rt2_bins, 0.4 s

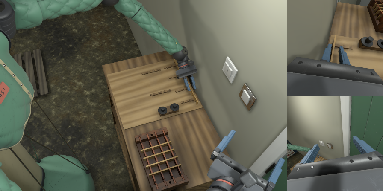R 879 -305 691, 65 75 -12, 76 -65 7, 110. L 903 347 66, 30 -77 -56, -95 -29 -12, 24. Camera 612 -566 1285, 1 58 -81, 100 -2 0

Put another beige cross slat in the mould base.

0 128 128 128 128 128 128 0 128 129 120 128 128 128 198
